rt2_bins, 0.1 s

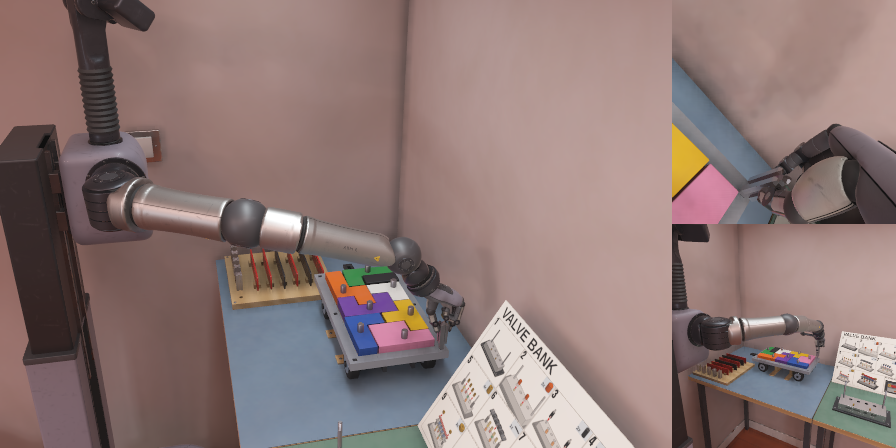R 688 -352 125, 0 -1 -100, 100 -2 0, 4, tips 13 27 104, 13 51 105, 5 37 55, -8 36 48. Base. Camera 232 -1395 873, 20 88 -42, 98 -22 1

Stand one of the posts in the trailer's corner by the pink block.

0 127 128 126 128 128 128 255 128 128 128 128 128 128 128 128 128 128 128 128 128 128 128
